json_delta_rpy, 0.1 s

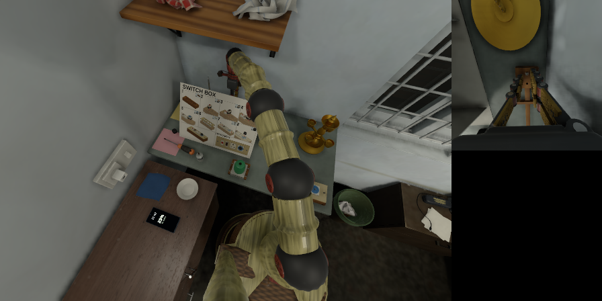R 777 360 51, 1 -1 -100, 100 -8 1, 17. Base. Camera 42 213 851, 43 11 -89, 26 -97 0

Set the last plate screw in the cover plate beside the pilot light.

{"arm": {"position": {"x": -0.5, "y": -0.3, "z": -4.0}}}
